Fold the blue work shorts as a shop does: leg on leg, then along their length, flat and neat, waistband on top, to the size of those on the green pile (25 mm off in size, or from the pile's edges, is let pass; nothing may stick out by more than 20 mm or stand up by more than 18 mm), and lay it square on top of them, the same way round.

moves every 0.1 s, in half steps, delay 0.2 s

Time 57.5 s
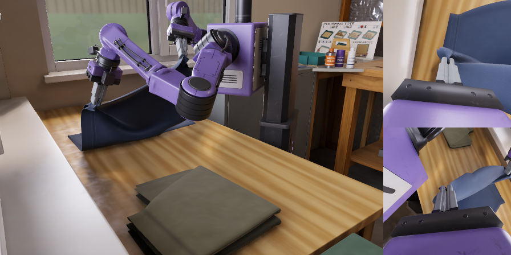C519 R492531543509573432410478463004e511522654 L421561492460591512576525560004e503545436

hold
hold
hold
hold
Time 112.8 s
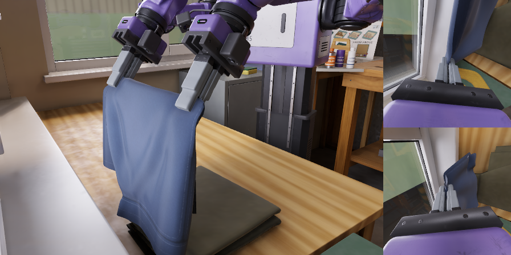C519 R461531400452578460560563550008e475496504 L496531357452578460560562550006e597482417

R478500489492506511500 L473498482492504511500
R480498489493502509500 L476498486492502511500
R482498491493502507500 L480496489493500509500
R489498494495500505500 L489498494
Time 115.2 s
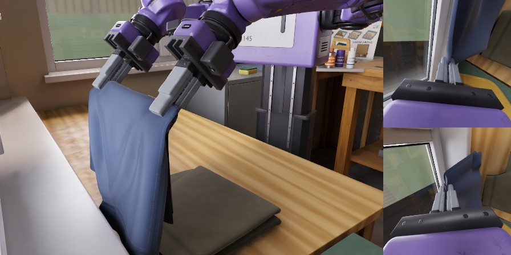C519 R455531397444571457556571543008e476497504 L489531352444571457557570543006e593486418

hold
hold
hold
hold
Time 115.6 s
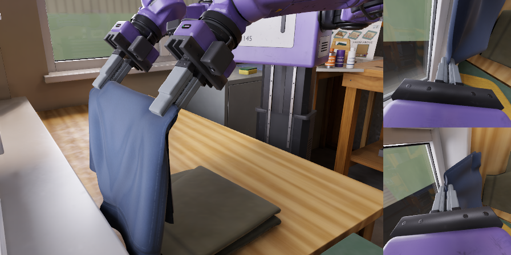C519 R455531397444571457556571543008e476497504 L489531352444571457557570543006e593486418

hold
hold
hold
hold
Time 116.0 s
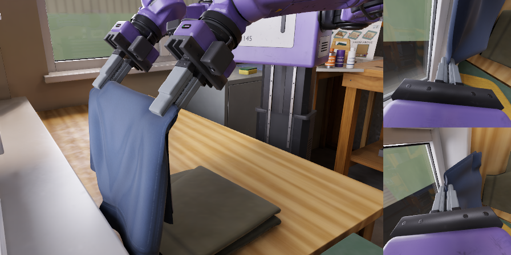C519 R455531397444571457556571543008e476497504 L489531352444571457557570543006e593486418

R502506502500500502500 L502506500498500502500
R502514502499500504500 L502514500497500505500
R502526502497500505500 L504524499495500505500
R502532502497500505500 L502530502495500507500
R501534504495500507500 L504534501495500507500
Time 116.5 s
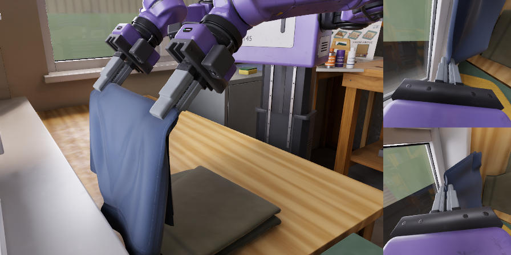C519 R456533397443570457555572543008e476498504 L489533352443570457556572542006e593487417

R503534504495500507500 L503534504495500507500
R503532504495500507500 L504532501495500507500
R505532505495500505500 L505532503495500507500
R507532507495500507500 L509532505495500507500
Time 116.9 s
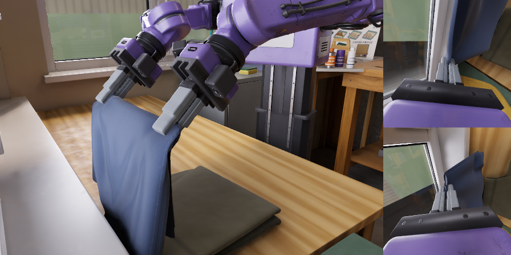C519 R456540397440566455553575540008e475502505 L489540353440566455553575539006e596490416

R509532509495500507500 L509532509495500507500
R512530510495502507500 L512532510495500507500
R514532512495500507500 L516532510495500507500e525520492
R516530514495500507500e495516507 L516530512495500507500e527520494
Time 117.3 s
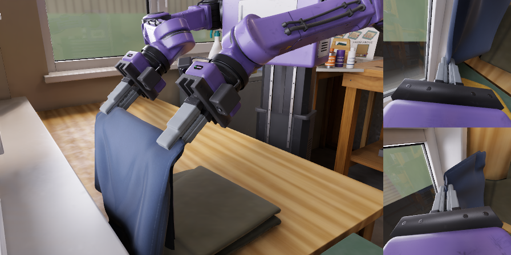C519 R457545398438563453550578539008e474505506 L491545354438563453550578538006e598492415

R516528514495500505500e495522509 L518528513495500505500e527520494
R519524515497500505500 L519524515497500505500
R521524517497500505500 L520522515497500505500
R523518517 L523520517
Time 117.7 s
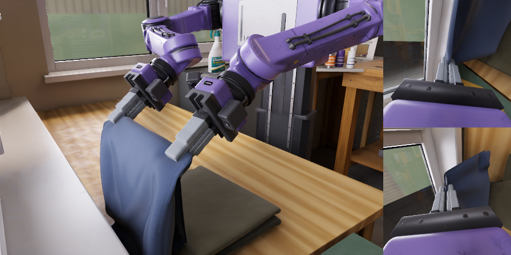C519 R460550400436560451547580536008e473508507 L494550356436559451547581535006e603495414

R523518519496500503500 L525518516496500503500
R523516521 L525516518496500503500
R526516522498500502500 L527516520
R528514522498502502500 L527514520498500502500
